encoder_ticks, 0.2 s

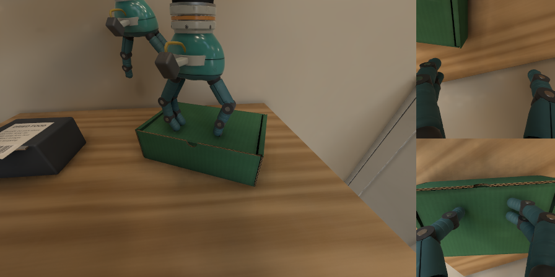R joints 107 17 -93 75 101 -71 -5, 448 93 89, 0 1 -100, 13 99 1, 63, tips 0 -41 146, 12 40 146, -12 40 146. L joints 79 57 -57 82 77 -85 -52, 590 248 142, 20 -3 -98, 5 100 -2, 126, tips 0 75 145, 12 -74 147, -12 -74 147. Torso joints 473. Base. Head 12 35. Camera 194 18 241, 80 17 -57, 21 -98 0
3265,2244,986,2903,3194,1235,1989,63,0,-41,146,12,40,146,-12,40,146,2943,2695,1397,2986,2926,1086,1460,126,0,75,145,12,-74,147,-12,-74,147,473,0,0,2048,2184,2446

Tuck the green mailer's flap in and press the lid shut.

3273,2260,989,2922,3195,1227,1991,76,0,-51,146,12,48,146,-12,50,146,2946,2696,1398,2987,2927,1084,1461,120,0,66,145,12,-66,147,-12,-66,147,472,0,0,2048,2186,2446
